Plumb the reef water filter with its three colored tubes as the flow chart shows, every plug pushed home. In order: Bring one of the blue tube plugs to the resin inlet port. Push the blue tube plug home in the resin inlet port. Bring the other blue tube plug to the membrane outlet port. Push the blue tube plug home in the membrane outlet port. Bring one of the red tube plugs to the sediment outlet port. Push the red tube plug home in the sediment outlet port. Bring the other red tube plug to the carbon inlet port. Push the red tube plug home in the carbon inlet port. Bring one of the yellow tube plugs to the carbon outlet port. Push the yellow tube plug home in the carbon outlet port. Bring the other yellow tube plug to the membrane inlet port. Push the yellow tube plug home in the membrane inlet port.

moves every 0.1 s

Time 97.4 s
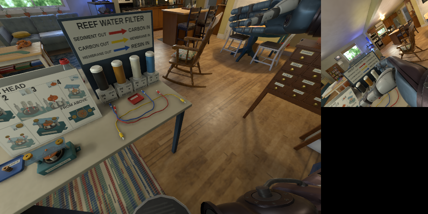C545 R545509331403521515515499599081t513490603i518589604m503590605r489590602l476588586e610555274

R498500503
B504500504
B516499514
B531499526
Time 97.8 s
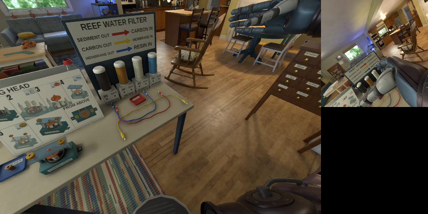C544 R545508332403521515514498599081t513490603i518589604m503590605r489590602l476588586e610556274

B544499538
R495501509 B553499545
B560499547
B559498546
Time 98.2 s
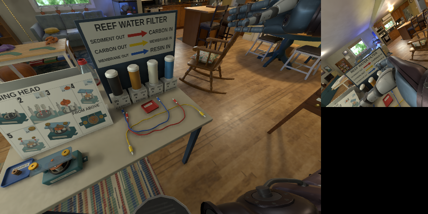C545 R543509329403521514514499599081t513490603i518589604m503590605r489590602l476588586e608554265

B551499544
B539500536
B527501526
R507500490 B510501511
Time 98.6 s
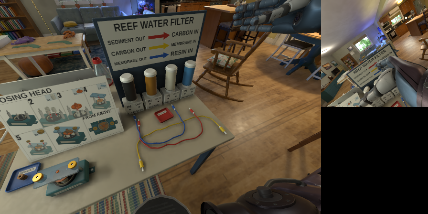C546 R545509326403522514514499599081t513490603i518589604m503590605r489590602l476588586e611556265

hold
hold
hold
hold
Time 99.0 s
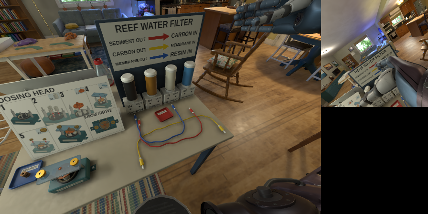C545 R545509326403521514514498599081t513490603i518589604m503590605r489590602l476588586e610558270

hold
hold
hold
hold
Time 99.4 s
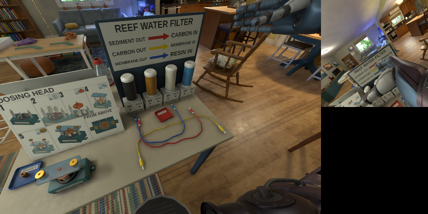C546 R545509326403521514514499599081t513490603i518589604m503590605r489590602l476588586e610558270

hold
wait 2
R499500500501501500500
R500500503503502499500
R501501508505503498500
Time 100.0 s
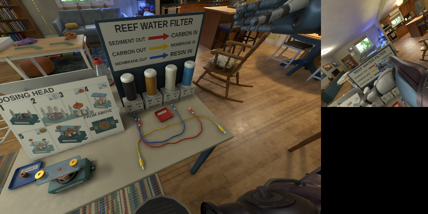C546 R545509327404522516515497599081t513490603i518589604m503590605r489590602l476588586e610558270

R502501512508504498500e498505504
R502501515510506497500e497508507
R502501517512507496500e496507508
R502500520514508495500e497506506
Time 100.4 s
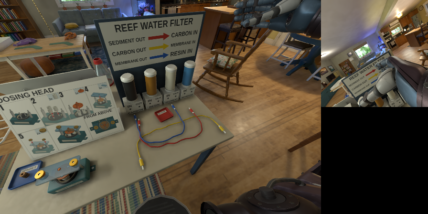C546 R547509334406523526522483596081t513490603i518589604m503590605r489590602l476588586e609560272

R501500521516509493500e496507508
R500500522519510491500e496508508
R499500523521510490500e495509509
R496499523523510488500e493508512
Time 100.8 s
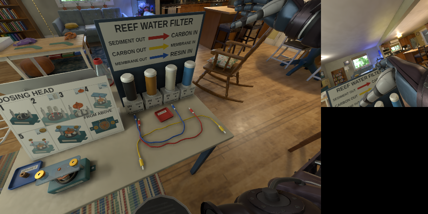C546 R548509344413525544530456585081t513490603i518589604m503590605r489590602l476588586e607562275

R492498521526510485500e491509515
R487497518528510482500e491509515
R482497515530509480500e491508514
R476497510532509478500e490506515
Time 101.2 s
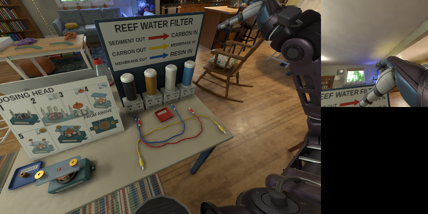C546 R544508354427523564524421556081t513490603i518589604m503590605r489590602l476588586e603566281

R468498506534508475500e489506516
R460500500536507473500e488504517
R452502494538505470500e487502518
R445506488540503468500e487500518
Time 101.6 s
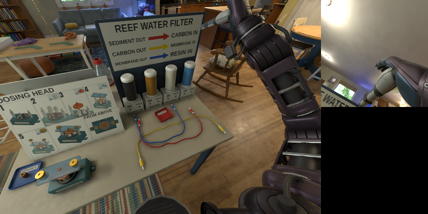C546 R529507355441511580492401508081t513490603i518589604m503590605r489590602l476588586e598569288

R439510482542502467500e487498518
R434518476544500466500e486496518
R431526470546499464500
R431536466548497463500
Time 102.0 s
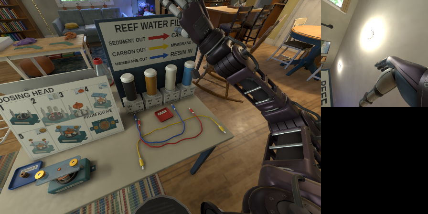C546 R502513346442487580448429452081t513490603i518589604m503590605r489590602l476588586e591567297

R434544464549494462500e483493518
R439554464550492462500e484490517
R446563466550491461500e482487517
R455568469550490462500e484487515
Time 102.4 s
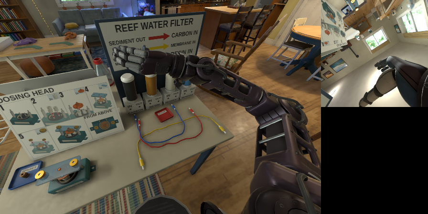C546 R477533331424472558437510423081t513490603i518589604m503590605r489590602l476588586e584564304

R465572475551489462500
R476574482550487462500
R486573491549487462500
R496568499547487463500e484479511
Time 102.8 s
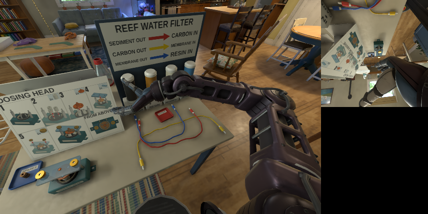C546 R466564323404487526475584451081t513490603i518589604m503590605r489590602l476588586e577559310

R504561507546487464500e486477510
R511553514544487465500e487479508
R516543519542488466500e488480506
R519534523539489468500e487481505
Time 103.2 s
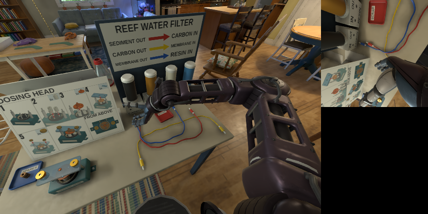C546 R470588328404524510525596513081t513490603i518589604m503590605r489590602l476588586e571551313

R521525526537490469500e488483504
R520515527534491472500e490481503
R519509526532492474500e492483502
R518503524529493477500e492485501
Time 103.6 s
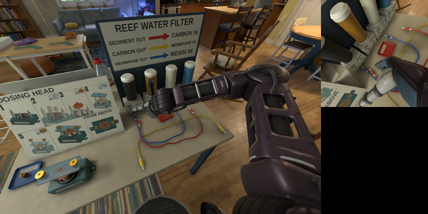C546 R479596340418554518553561559081t513490603i518589604m503590605r489590602l476588586e566544315

R516498522526494479500e495484500
R513495519523495482500e495487500
R511493515520496485500e496488499
R509493512517497487500
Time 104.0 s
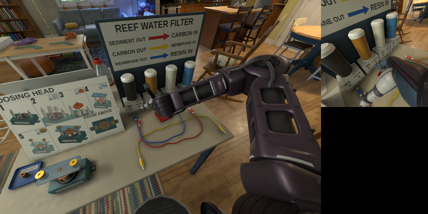C546 R486594349432566532558522578081t513490603i518589604m503590605r489590602l476588586e563538315

R506494509513497490500
R504495507510498492500
R503497504507499495500
R501498501
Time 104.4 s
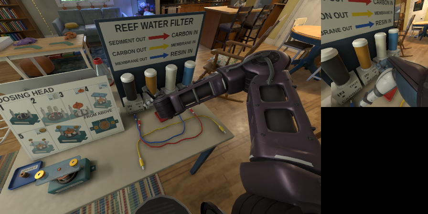C546 R489592353439568541557502582081t513490603i518589604m503590605r489590602l476588586e562536315

hold
hold
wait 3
R498501498
R498501497
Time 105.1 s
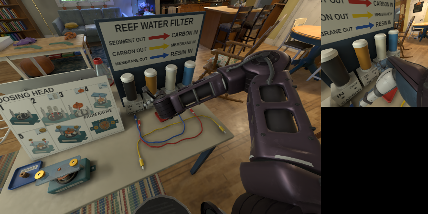C546 R489592353439568541557502582081t513490603i518589604m503590605r489590602l476588586e562536315

hold
R499501498
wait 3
Ri501500500r500495501l500499500
Rm501500500r500472499l501485506
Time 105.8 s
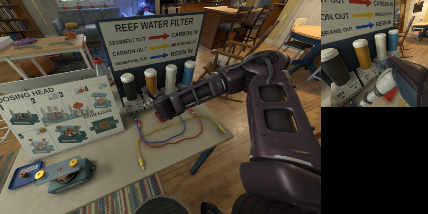C546 R489592352439568541557502582081t513490603i518589604m503590605r490589602l476588586e562536315

Ri502500500r501448478l504459500
Rm502500500r502452460l506447479
Rr501472456l504462462
Rr501493473l501485466
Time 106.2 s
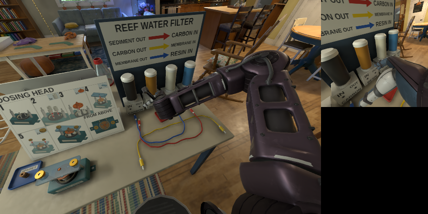C546 R489592352439568541557502582081t513490603i520589604m505590605r491534567l482534570e562536315

Rl500499483
Rr500501497l500500494
R499502499r500500498l501500497
R499509499r500500499e501505499
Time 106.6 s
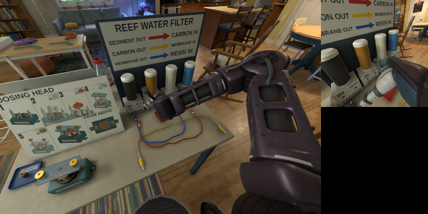C546 R489592352439568541557502582081t513489603i520589604m505590605r492534556l482533551e562537315

R499517499e501514499
R499524499e502521499
R500526499e502524499
R500525498e503523499
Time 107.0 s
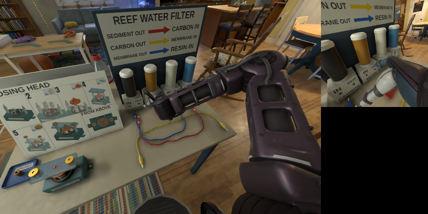C546 R488593352439568541557502582081t513489603i520589604m505590605r492534555l482533551e561537315

R500519498e503519498
R499510499e503511498
R499503499
hold
